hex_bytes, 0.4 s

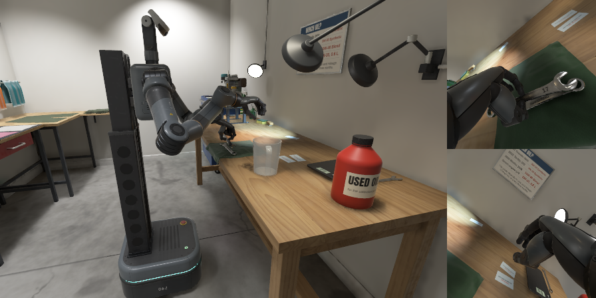R 165 166 1069, 52 82 23, 76 -57 33, 20, tips 17 29 124, 25 65 125, 6 65 124, -14 66 121. L 21 334 1204, 0 100 1, -89 1 -45, 4, tips 17 -31 108, 25 -57 110, 6 -45 63, -14 -43 56. Base. Camera 389, 0 31 95, 100 0 0

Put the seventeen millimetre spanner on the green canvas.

800800800800800800CBB80080080080080080080080080080080080082C81680A800800800FFF800800800800800800800800800800800800800800800
